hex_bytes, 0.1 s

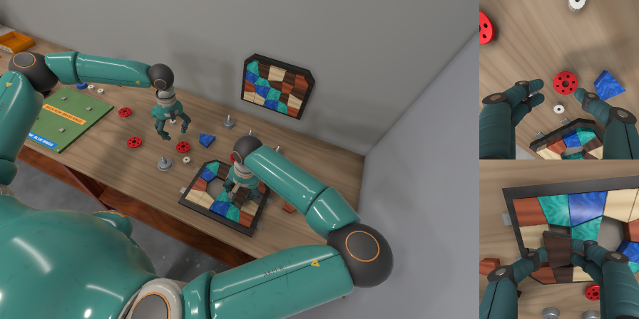R 53 660 335, 1 100 2, -90 0 43, 29, tips 0 -24 145, 12 23 147, -12 22 146. L -193 644 570, 1 100 0, 89 -1 46, 42, tips 0 30 145, 12 -30 146, -12 -29 146. Base. Camera 1610, 6 81 58, 100 -7 0

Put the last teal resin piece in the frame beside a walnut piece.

7FE80983F800800800E2B8008008008008008008008008009317D9800800800800A9F800800800800800800800800800800800800
